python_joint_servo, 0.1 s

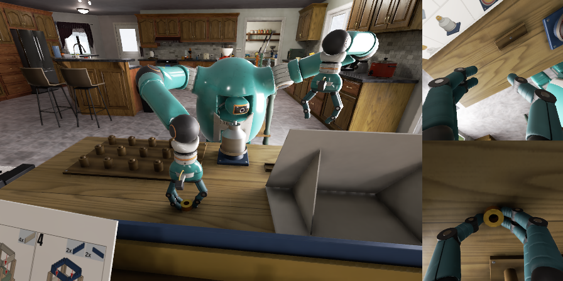R joints 114 46 -102 61 -71 73 -51, 637 -183 7, 0 -2 -100, -6 -100 2, 28, tips 0 -23 146, 12 22 147, -12 22 147. L joints 139 89 -98 117 -65 89 -77, 421 265 205, 1 0 -100, -65 -76 0, 52, tips 0 35 146, 12 -34 147, -12 -34 147. Torso joints 413. Base. Camera 1097 -114 423, -91 0 -42, 0 100 0
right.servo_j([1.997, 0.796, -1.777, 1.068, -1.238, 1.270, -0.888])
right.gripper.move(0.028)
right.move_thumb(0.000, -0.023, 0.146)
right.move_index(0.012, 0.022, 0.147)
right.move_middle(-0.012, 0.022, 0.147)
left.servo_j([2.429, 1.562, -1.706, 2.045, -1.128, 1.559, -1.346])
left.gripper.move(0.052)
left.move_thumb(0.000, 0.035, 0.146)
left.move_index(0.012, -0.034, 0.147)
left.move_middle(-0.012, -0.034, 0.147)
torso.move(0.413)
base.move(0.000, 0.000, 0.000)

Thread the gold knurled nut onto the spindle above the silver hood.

right.servo_j([1.997, 0.797, -1.777, 1.069, -1.239, 1.270, -0.887])
right.gripper.move(0.011)
right.move_thumb(0.000, -0.002, 0.137)
right.move_index(0.012, 0.006, 0.141)
right.move_middle(-0.012, 0.006, 0.141)
left.gripper.move(0.053)
left.move_thumb(0.000, 0.036, 0.146)
left.move_index(0.012, -0.035, 0.147)
